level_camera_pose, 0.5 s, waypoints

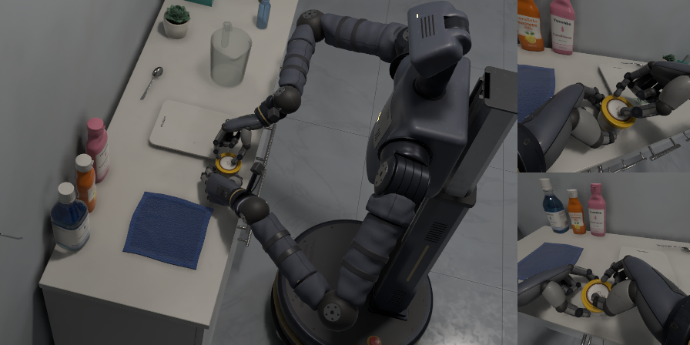R 113 1568 1223, -19 81 -56, -96 -4 27, 14, tips 22 28 123, 17 71 124, 7 43 68, -10 41 61, -22 40 56. L 109 1609 1195, 16 60 78, 98 1 -21, 49, tips 14 -12 124, 23 -79 125, 6 -74 125, -10 -43 56, -22 -42 51. Camera 1632, 10 79 60, 99 -12 0
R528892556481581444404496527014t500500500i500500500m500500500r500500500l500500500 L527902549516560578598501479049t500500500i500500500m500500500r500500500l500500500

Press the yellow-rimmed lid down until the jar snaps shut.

R529888555485582445403500526032t493483503i497512503m500500504r500500502l501500502 L527902549516560578598501479061t500507500i500493500m500491500r500500501l501501500
